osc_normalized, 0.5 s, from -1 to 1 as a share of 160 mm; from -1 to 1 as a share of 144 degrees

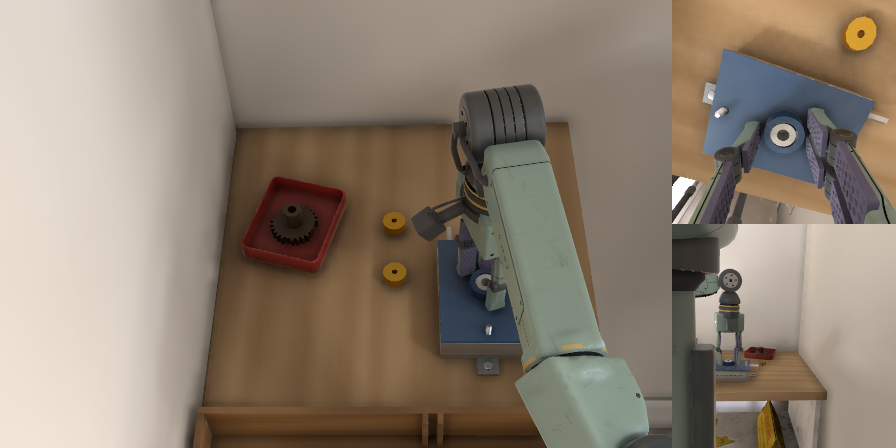R 600 -151 58, 0 0 -100, 31 -95 0, 42. Camera 691 514 992, 7 -62 -78, -100 -3 -6

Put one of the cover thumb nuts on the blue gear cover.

[0.006, 0.000, 0.075, 0.000, 0.000, 0.003, 0.16]
